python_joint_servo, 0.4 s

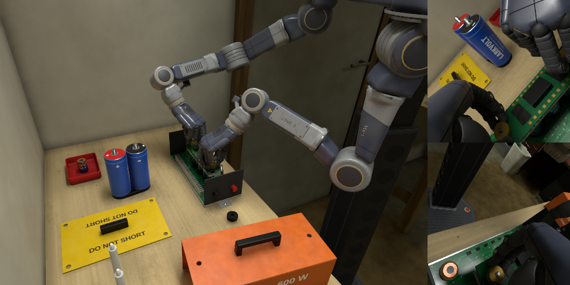R joints 23 59 -71 49 87 -100 -117, 481 -135 95, 0 -1 -100, -78 63 -1, 15, tips 10 32 123, 23 61 124, 6 63 124, -9 41 61, -21 40 55. L joints -20 10 -21 99 -20 -81 41, 437 5 94, -1 1 -100, -100 -2 1, 16, tips 18 -32 123, 23 -63 124, 6 -62 124, -10 -40 61, -21 -40 55. Torso joints 687. Base. Camera 566 731 611, -15 -84 -51, -99 16 3
right.servo_j([0.397, 1.037, -1.243, 0.862, 1.523, -1.749, -2.035])
right.gripper.move(0.015)
right.move_thumb(0.010, 0.032, 0.123)
right.move_index(0.023, 0.061, 0.124)
right.move_middle(0.006, 0.063, 0.124)
right.move_ring(-0.009, 0.041, 0.061)
right.move_little(-0.021, 0.040, 0.055)
left.servo_j([-0.346, 0.183, -0.369, 1.722, -0.356, -1.414, 0.709])
left.gripper.move(0.016)
left.move_thumb(0.018, -0.032, 0.123)
left.move_index(0.023, -0.063, 0.124)
left.move_middle(0.006, -0.062, 0.124)
left.move_ring(-0.010, -0.040, 0.061)
left.move_little(-0.021, -0.040, 0.055)
torso.move(0.687)
base.move(0.000, 0.000, 0.000)

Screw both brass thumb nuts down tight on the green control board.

right.servo_j([0.725, 0.821, -1.212, 1.259, 1.371, -1.418, -1.316])
right.gripper.move(0.003)
right.move_thumb(0.020, 0.041, 0.121)
right.move_index(0.023, 0.060, 0.124)
right.move_middle(0.006, 0.060, 0.123)
right.move_ring(-0.010, 0.041, 0.058)
right.move_little(-0.021, 0.040, 0.052)
left.servo_j([-0.096, 0.177, -0.318, 1.722, 0.284, -1.285, -0.364])
left.gripper.move(0.001)
left.move_thumb(0.014, -0.047, 0.118)
left.move_index(0.022, -0.056, 0.122)
left.move_middle(0.006, -0.058, 0.122)
left.move_ring(-0.010, -0.041, 0.057)
left.move_little(-0.021, -0.041, 0.051)
